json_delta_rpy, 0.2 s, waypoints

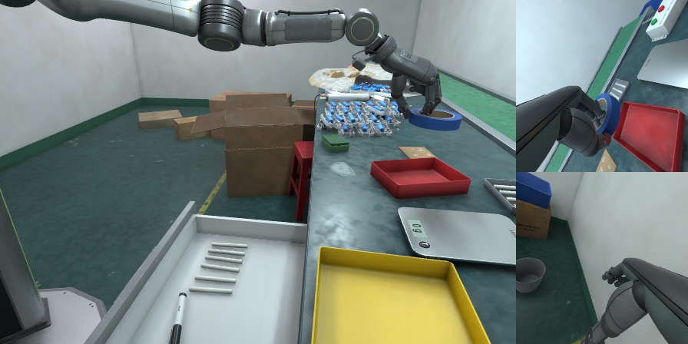R 728 -265 913, 0 0 -100, 100 0 0, 114, tips 18 -13 147, 25 124 148, 5 125 149, -15 125 145, -33 123 122. L 526 1018 933, -5 36 -93, -90 -43 -11, 11, tips 17 -40 148, 28 -70 149, 7 -69 149, -12 -51 67, -26 -50 60. Camera 969 246 1143, -75 51 -41, 57 82 -1

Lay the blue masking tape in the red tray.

{"right": {"position": {"x": 0.5, "y": 0.1, "z": -3.3}, "rotation": {"roll": 0.1, "pitch": -0.1, "yaw": 0.0}}, "left": {"position": {"x": 0.1, "y": -0.2, "z": -3.5}, "rotation": {"roll": 0.0, "pitch": -0.1, "yaw": 0.0}, "grip": 0.00, "thumb": {"thumb_x": 1.9, "thumb_y": -19.5, "thumb_z": -7.0}, "index": {"index_x": -1.2, "index_y": 8.2, "index_z": -2.9}, "middle": {"middle_x": -0.8, "middle_y": 11.8, "middle_z": -5.2}, "ring": {"ring_x": -0.2, "ring_y": -0.3, "ring_z": -0.1}, "little": {"little_x": 0.5, "little_y": 0.0, "little_z": -0.1}}}
